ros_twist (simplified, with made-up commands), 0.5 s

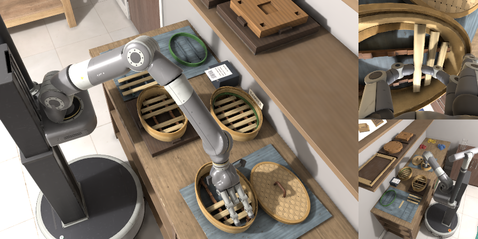R 535 -531 855, 4 -39 -92, 9 -91 39, 14, tips 0 -21 157, 30 113 167, 0 17 160, -30 116 165. Base. Camera 148 -1014 2134, 23 57 -79, 93 -37 0

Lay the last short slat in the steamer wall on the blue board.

twist: {linear: {x: 0.000, y: 0.000, z: 0.000}, angular: {x: 0.00, y: 0.00, z: 0.00}}
gripper: {position: 0.023}
thumb: {thumb_x: 0.000, thumb_y: -0.007, thumb_z: 0.000}
index: {index_x: 0.000, index_y: 0.015, index_z: -0.013}
middle: {middle_x: 0.000, middle_y: 0.009, middle_z: 0.000}
ring: {ring_x: 0.000, ring_y: 0.012, ring_z: -0.010}
cmd_vel: {linear: {x: 0.000, y: 0.000}, angular: {z: 0.000}}
